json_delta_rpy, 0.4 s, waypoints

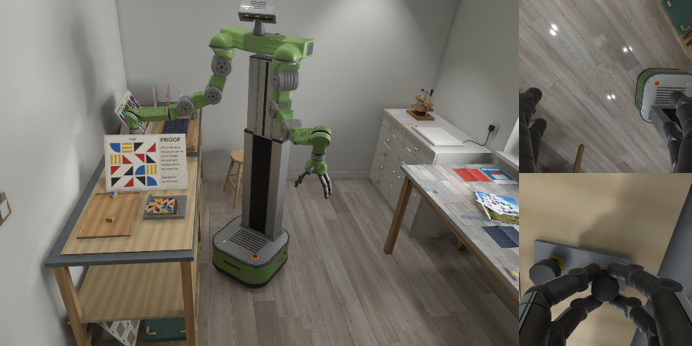R 401 -586 62, 0 1 -100, -60 -80 -1, 5, tips 18 -12 146, 18 10 146, -18 11 146, -18 -11 146. L 347 531 245, 0 0 -100, 0 -100 0, 126, tips 18 74 147, 18 -74 147, -18 -74 147, -18 74 147. Base. Camera 1626 1038 1094, -74 -45 -50, -55 83 5

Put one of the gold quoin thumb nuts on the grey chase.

{"right": {"position": {"x": 6.3, "y": 12.5, "z": 67.3}, "rotation": {"roll": -2.5, "pitch": -1.7, "yaw": 0.0}, "grip": 0.00, "thumb": {"thumb_x": 0.0, "thumb_y": 1.7, "thumb_z": -0.6}, "index": {"index_x": 0.0, "index_y": -2.4, "index_z": -1.5}, "middle": {"middle_x": 0.0, "middle_y": -3.0, "middle_z": -1.1}, "ring": {"ring_x": 0.0, "ring_y": 3.0, "ring_z": -1.0}}, "left": {"position": {"x": -0.1, "y": 0.2, "z": 0.0}, "rotation": {"roll": -0.1, "pitch": 0.0, "yaw": 0.0}}}
